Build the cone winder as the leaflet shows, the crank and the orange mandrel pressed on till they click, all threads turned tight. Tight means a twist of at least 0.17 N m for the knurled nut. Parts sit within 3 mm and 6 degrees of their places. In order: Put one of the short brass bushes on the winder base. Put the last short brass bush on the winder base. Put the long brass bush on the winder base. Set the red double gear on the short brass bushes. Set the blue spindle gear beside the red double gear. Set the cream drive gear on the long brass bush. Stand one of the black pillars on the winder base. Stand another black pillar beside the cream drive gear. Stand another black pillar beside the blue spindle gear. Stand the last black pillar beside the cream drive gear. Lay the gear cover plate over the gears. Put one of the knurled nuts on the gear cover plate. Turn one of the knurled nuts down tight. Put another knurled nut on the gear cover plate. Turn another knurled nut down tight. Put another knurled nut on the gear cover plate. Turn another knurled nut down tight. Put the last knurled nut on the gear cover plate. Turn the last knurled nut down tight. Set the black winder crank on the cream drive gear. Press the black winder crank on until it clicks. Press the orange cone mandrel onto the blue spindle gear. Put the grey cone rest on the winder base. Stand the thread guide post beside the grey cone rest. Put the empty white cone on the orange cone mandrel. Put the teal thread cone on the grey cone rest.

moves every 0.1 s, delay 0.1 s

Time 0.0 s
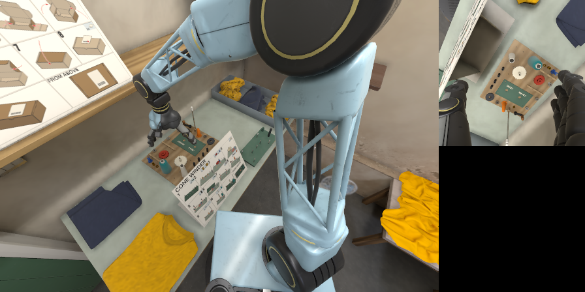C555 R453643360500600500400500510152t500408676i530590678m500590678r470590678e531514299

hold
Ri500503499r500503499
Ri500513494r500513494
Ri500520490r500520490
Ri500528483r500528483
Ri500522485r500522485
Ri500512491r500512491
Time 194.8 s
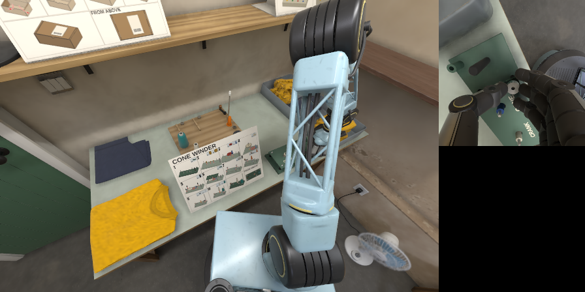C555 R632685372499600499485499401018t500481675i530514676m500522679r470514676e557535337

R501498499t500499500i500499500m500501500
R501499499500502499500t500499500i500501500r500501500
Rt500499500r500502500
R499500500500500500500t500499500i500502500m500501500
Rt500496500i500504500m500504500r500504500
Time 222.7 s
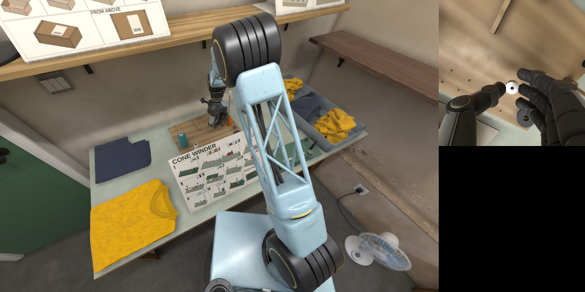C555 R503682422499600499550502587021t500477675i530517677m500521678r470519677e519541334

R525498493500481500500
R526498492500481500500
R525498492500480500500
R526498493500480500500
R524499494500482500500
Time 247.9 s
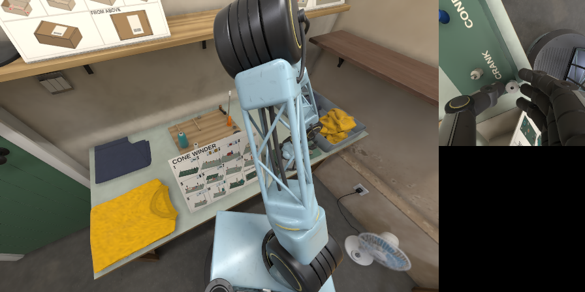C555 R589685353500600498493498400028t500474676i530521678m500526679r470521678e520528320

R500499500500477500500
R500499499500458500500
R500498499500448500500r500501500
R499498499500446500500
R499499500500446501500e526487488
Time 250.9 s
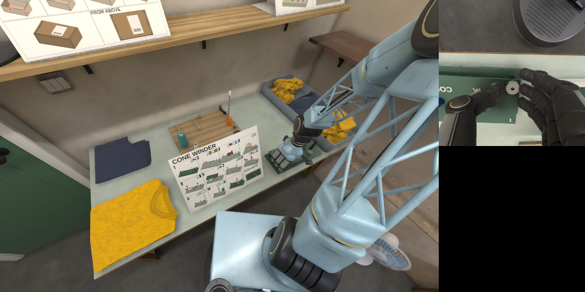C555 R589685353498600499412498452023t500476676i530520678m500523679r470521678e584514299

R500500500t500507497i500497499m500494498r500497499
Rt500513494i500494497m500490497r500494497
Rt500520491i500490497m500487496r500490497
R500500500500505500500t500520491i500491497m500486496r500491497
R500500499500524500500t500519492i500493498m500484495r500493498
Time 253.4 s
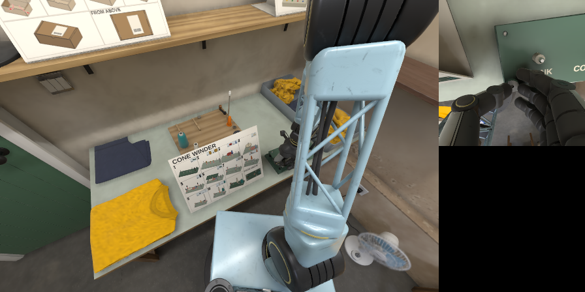C555 R588684352501600500599499515009t500488672i530516678m500520679r470517678e546516310

R499505503500552499500t500497502i500498499r500498499
R499506504500542499500t500496503m500495499
R499506504500533499500
R500506504500528499500i500499500
R500507504500527499500e483512513
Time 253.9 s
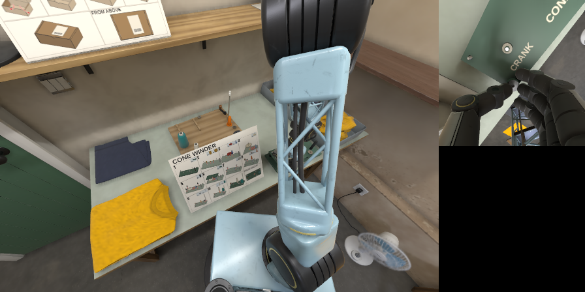C555 R588684353501600499579499439008t500489671i530515677m500520679r470515677e534520314

R501507505500526499500e483513514
R502507505500526499500e484513514
R503507505500527500500e486513514
R502507504500527500500
R502507503500527499500
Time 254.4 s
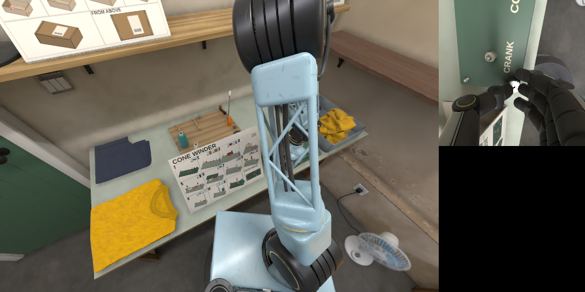C555 R588684354500600498543498410008t500490671i530514677m500521679r470515677e526525318

R502507502500526499500
R501507501500526500500
R501507501500524500500
R501507501500516500500
hold
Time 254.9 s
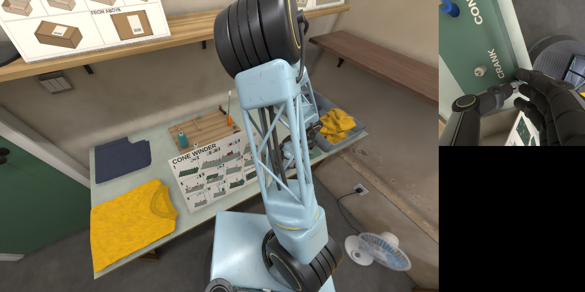C555 R589684354500600498500498400009t500490671i530514677m500523679r470515677e520529321

hold
hold
Ri500501500m500492498
Rt500491503i500504500m500495498r500503500
Rt500486504i500508501m500500499r500507501
Rt500483504i500510501m500503499r500510501
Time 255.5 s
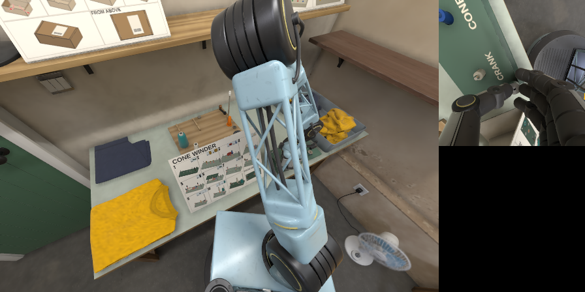C555 R589684354500600498494498400010t500490671i530515677m500523679r470515677e519530321

Rt500484504i500508501
Rt500490502
hold
Rt500494501
Rt500495502
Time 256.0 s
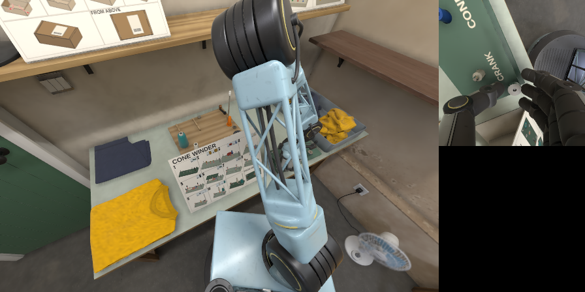C555 R589686354500600498494498400030t500474675i530525678m500527678r470525678e519530322

R500499500t500495502m500498499
R500498501
Rm500497499
R500499500t500501499
Rt500503499
Rm500496499
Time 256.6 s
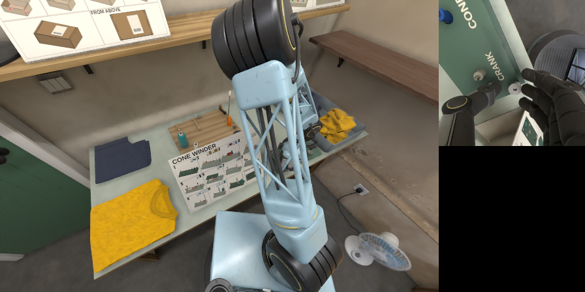C555 R589685354500600498494498400035t500469677i530525678m500527678r470525678e519530322

R500500500500498500500
R499500499500488499500
R499500498500479499500
R499501498500474500500
R500501498500474500500t500502500i500498500m500500501r500498500
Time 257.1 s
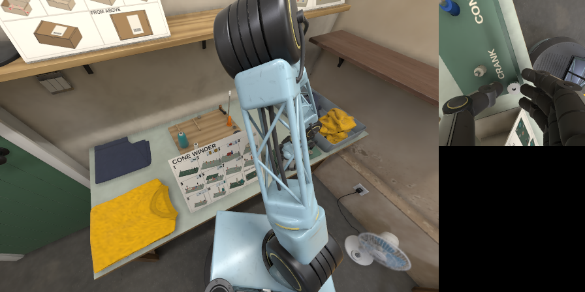C555 R589685354501600498510498400030t500472676i530525678m500525678r470525678e521528320

R500501499500474500500t500505500i500495500m500502501r500495500e512493495
R499501499500476500500t500505500i500495500
R499501500500485500500t500505500i500495500r500495500
Rt500505500i500496500r500495500
Rt500504499i500498499m500497499r500498499
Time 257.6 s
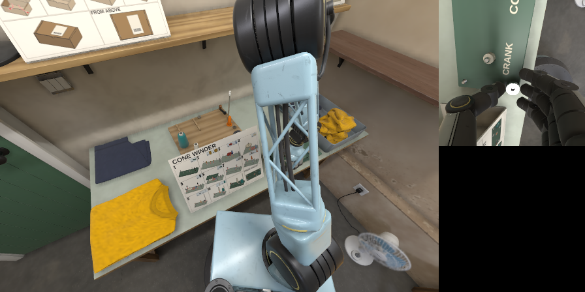C555 R588685353501600499549498413026t500477676i530520678m500526678r470521678e527524317

Rt500513495i500493498m500491498r500494498
Rt500521491i500489496m500486496r500490496
R500500500500502500500
R500501499500512500500t500520491i500493497m500487496r500493497
R501502499500521500500t500521489i500495498m500484495r500495498
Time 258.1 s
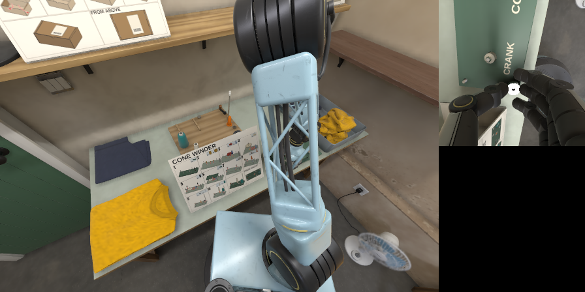C555 R588685353501600499548498412018t500483674i530510675m500524678r470511675e527524317

R501502499500526500500t500523488i500495498m500482494r500495498
R502502499500527500500
R502502498500528500500t500521490i500496499m500478492r500496499
R500504499499525500500m500481494
R500504499499516500500
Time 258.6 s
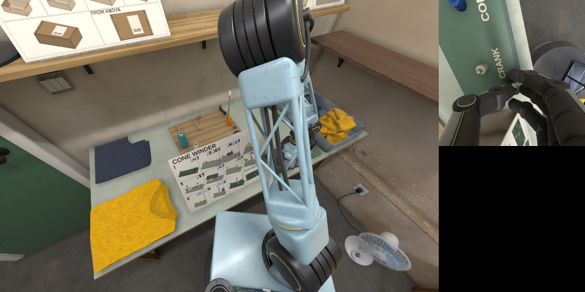C555 R589685354501600499508499400008t500493669i530503672m500524678r470504672e521528320

Rt500513494m500481494
Rt500511495i500501501m500482494r500501501
Rt500510495i500502501m500483494r500502501
Rt500508496i500503501m500484495r500503501
R500502498t500501500i500509503m500489497r500508503
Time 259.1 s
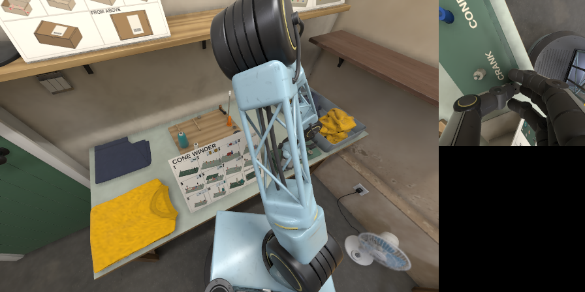C555 R589685354500600499495499400008t500493670i530503673m500524679r470504673e519529321

R500498499t500486504i500518504m500498498r500517504
R499492500t500478505i500522504m500504499r500522504
R497487505500499500500t500476506i500518503
R490486516500495500500t500484503e488500493
R483490528500492500500t500493502r500504501
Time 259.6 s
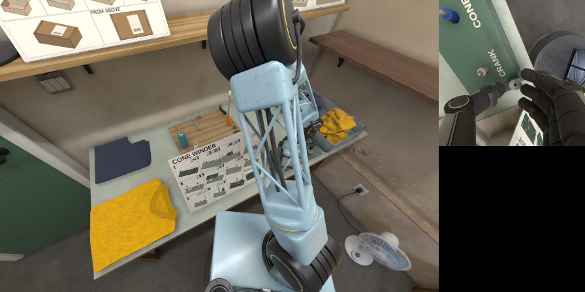C555 R588681355500600499496499400030t500473675i530526678m500527678r470526678e518528318

R475496539500490500500t500498500
R472499543500489500500
R469502544500490500500
R467504544501491500500
R465504543501492501500
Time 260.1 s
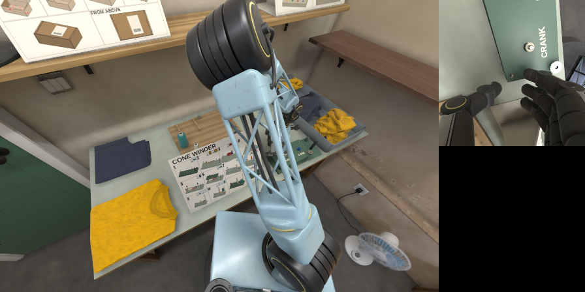C555 R574680376501600498514498401035t500469676i530528678m500528678r470528678e509533319

R464503541501491501500
R462502539501491501500
R459502536501490501500e483513503
R458503533501489501500
R455504531501489501500
